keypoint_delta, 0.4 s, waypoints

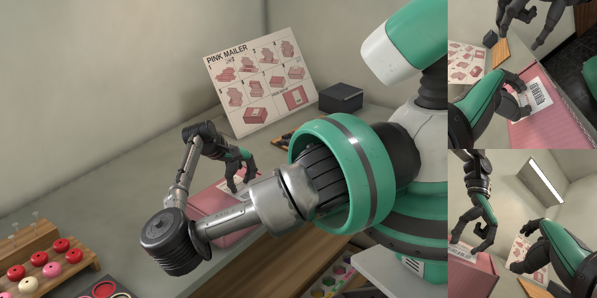R 104 658 1065, -59 38 72, -23 -93 30, 72, tips 15 3 124, 24 90 126, 7 90 125, -10 40 66, -22 39 59. L -21 719 1051, -1 100 1, -72 0 -69, 35, tips 15 -22 124, 24 -71 125, 5 -73 126, -10 -40 66, -21 -39 60. Base. Camera 808, -5 50 86, 100 9 0

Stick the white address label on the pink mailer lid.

R500500500498496502500505499t500500500i500500500m500500500r500500499l500500500 L523502475499500492506501498t500500501i501499500m501499501l500500500
